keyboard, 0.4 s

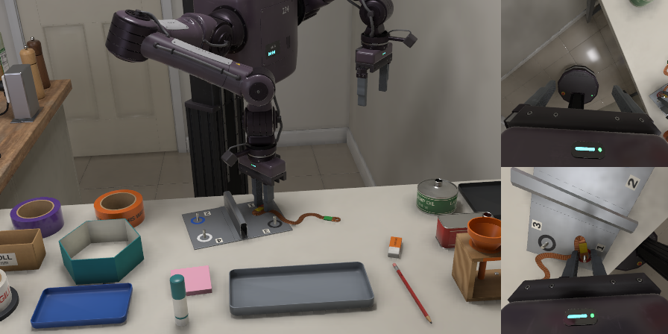R -4 706 1214, 0 100 0, -66 0 75, 23. L 284 535 1447, 0 100 0, -58 0 -82, 110. Camera 723, -2 45 89, 100 5 0

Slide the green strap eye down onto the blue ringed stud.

R> d10 r32 s4 q9
